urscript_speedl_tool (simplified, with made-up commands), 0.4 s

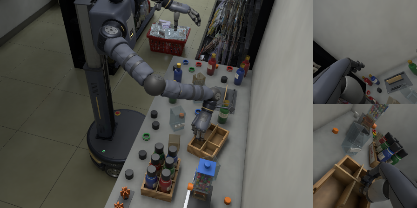R 239 1066 851, -5 99 -10, -50 -11 -86, 0, tips 16 40 124, 23 54 125, 7 53 125, -10 43 56, -22 42 51. L 165 688 1258, 34 94 -4, -93 34 12, 96, tips 15 12 123, 21 -106 124, 4 -106 125, -13 -107 122, -28 -104 102. Base. Camera 1927, 1 70 71, 100 -2 0

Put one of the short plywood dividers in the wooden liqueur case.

right: speedl(in_tool([-0.002, -0.001, 0.002, 0.00, 0.00, 0.00]), a=5)
right: rq_move(236)
right: set_thumb([0.000, -0.049, 0.014])
right: set_index([0.005, 0.035, 0.008])
right: set_middle([0.001, 0.033, 0.009])
right: set_ring([0.000, 0.000, 0.000])
right: set_little([0.000, 0.000, 0.000])
left: speedl(in_tool([0.000, 0.000, 0.000, 0.00, 0.00, 0.00]), a=5)
left: rq_move(0)
left: set_thumb([0.000, 0.000, 0.000])
left: set_index([0.000, 0.000, 0.000])
left: set_middle([0.000, 0.000, 0.000])
left: set_ring([0.000, 0.000, 0.000])
left: set_little([0.000, 0.000, 0.000])
set_base([0.000, 0.000, 0.000])
